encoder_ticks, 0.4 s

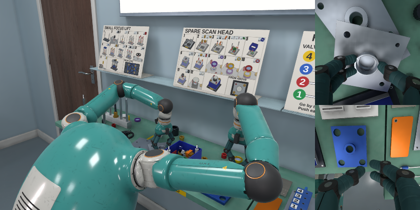R joints 121 119 -60 120 -62 106 -54, 367 -402 157, 1 0 -100, -1 -100 0, 7, tips 0 -13 146, 12 12 147, -12 12 147. L joints 139 44 -85 108 -76 88 68, 438 5 40, 5 10 -99, 91 -42 1, 35, tips 0 26 145, 12 -26 146, -12 -26 146. Torso joints 276. Base. Camera -391 -651 651, 72 60 -34, 64 -77 0
3424,3405,1368,3410,1342,3252,1429,7,0,-13,146,12,12,147,-12,12,147,3627,2549,1078,3280,1182,3050,2822,35,0,26,145,12,-26,146,-12,-26,146,276,0,0,2048

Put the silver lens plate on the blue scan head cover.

3424,3405,1369,3410,1342,3252,1429,7,0,-13,146,12,11,147,-12,12,147,3653,2582,1131,3269,1233,3094,2704,20,0,2,135,12,-7,140,-12,-7,140,276,0,0,2048
